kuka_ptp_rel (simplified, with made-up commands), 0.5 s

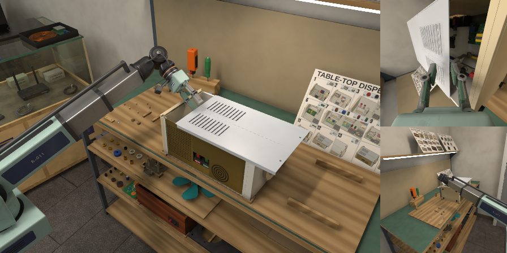R joints 11 108 132 132 -54 -93 160, 722 -318 208, -2 -82 -58, 2 57 -82, 33. Torso joints 486. Base. Camera -33 -926 829, 61 52 -60, 63 -77 -2

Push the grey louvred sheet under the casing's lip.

PTP_REL {A1 3.99, A2 3.26, A3 19.5, A4 19.5, A5 3.87, A6 -0.03, A7 -4.61}
